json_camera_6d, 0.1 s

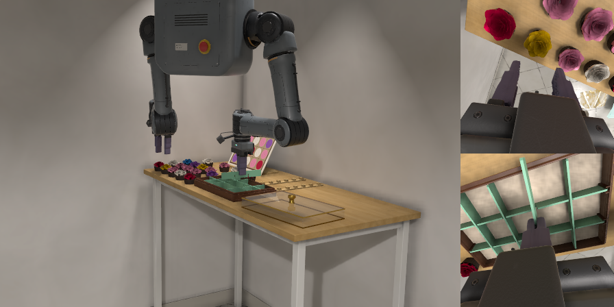R 45 72 2246, -1 99 17, 43 16 -89, 2. L -301 -13 2565, -2 99 16, 73 12 -67, 50. Base. Camera 1299, 1 -99 -16
{"right": {"position": [0.045, 0.072, 2.246], "rotation": [0.901, -0.067, 0.428, 0.433, 0.156, -0.888], "gripper": 0.002}, "left": {"position": [-0.301, -0.013, 2.565], "rotation": [0.681, -0.108, 0.724, 0.732, 0.122, -0.670], "gripper": 0.050}, "base": [0.000, 0.000, 0.000]}

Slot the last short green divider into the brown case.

{"right": {"position": [0.033, 0.078, 2.239], "rotation": [0.866, -0.070, 0.495, 0.500, 0.145, -0.854], "gripper": 0.000}, "left": {"position": [-0.301, -0.013, 2.565], "rotation": [0.681, -0.108, 0.724, 0.732, 0.122, -0.670], "gripper": 0.050}, "base": [0.000, 0.000, 0.000]}
